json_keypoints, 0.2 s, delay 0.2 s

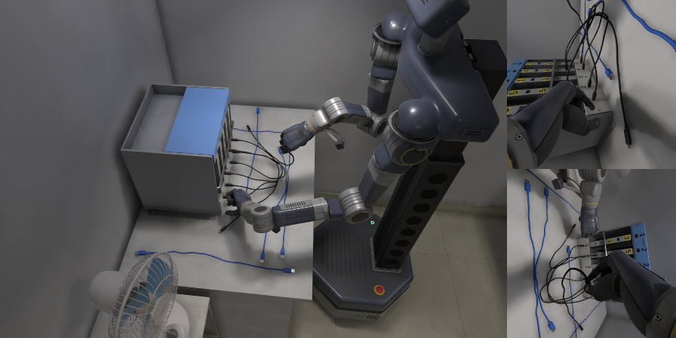R 391 -4 204, 33 -35 -87, 74 67 1, 0, tips 14 36 125, 16 59 127, 7 44 66, -10 42 59, -22 40 54. L 585 176 69, 72 -8 -69, 6 100 -5, 9, tips 15 -30 125, 15 -64 125, 7 -43 74, -10 -40 66, -22 -39 60. Base. Camera 391 948 1234, 8 -63 -77, -99 -11 -2
{"right": {"points": [350.7, 38.5, 308.4, 383.4, -10.6, 203.4, 398.2, 2.8, 203.7], "thumb": [14.5, 36.5, 124.8], "index": [15.5, 58.5, 126.8], "middle": [6.7, 44.4, 66.4], "ring": [-9.8, 41.9, 59.2], "little": [-21.6, 40.4, 53.8]}, "left": {"points": [498.1, 185.2, 151.7, 585.3, 190.4, 68.1, 583.7, 161.6, 69.7], "thumb": [15.0, -29.6, 124.8], "index": [15.4, -63.5, 125.3], "middle": [6.6, -43.4, 73.8], "ring": [-9.8, -40.0, 66.0], "little": [-21.5, -39.2, 59.6]}, "base": [0.0, 0.0, 0.000]}

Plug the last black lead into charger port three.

{"right": {"points": [347.3, 62.7, 299.7, 396.0, 24.0, 196.5, 406.2, 41.3, 196.8], "thumb": [16.5, 47.0, 121.3], "index": [17.5, 48.0, 123.3], "middle": [6.6, 44.2, 65.7], "ring": [-10.6, 41.7, 58.5], "little": [-21.4, 40.4, 53.8]}, "left": {"points": [498.8, 186.2, 151.7, 585.9, 191.8, 68.1, 584.6, 163.5, 69.7], "thumb": [14.8, -29.6, 124.8], "index": [15.3, -63.6, 125.3], "middle": [6.6, -43.4, 73.9], "ring": [-9.9, -39.9, 65.9], "little": [-21.3, -39.2, 59.7]}, "base": [0.1, 0.0, 0.000]}
